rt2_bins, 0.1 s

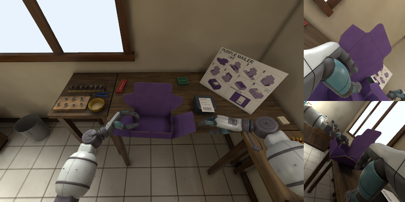R 507 -306 70, 27 45 -85, 28 81 52, 44, tips 21 14 153, 21 102 154, 9 54 93. L 547 90 86, -4 -100 -6, -98 5 -17, 28, tips 22 -34 153, 30 -82 154, 6 -82 155. Base. Head 0 49. Camera 128 0 728, 66 0 -75, 0 -100 0

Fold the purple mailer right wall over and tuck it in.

0 130 135 128 129 128 131 161 128 128 128 128 128 128 128 128 128 128 128 128 128 128 128 192 127 127 128 128 128 128 128 128 128 128 128 128 128 128
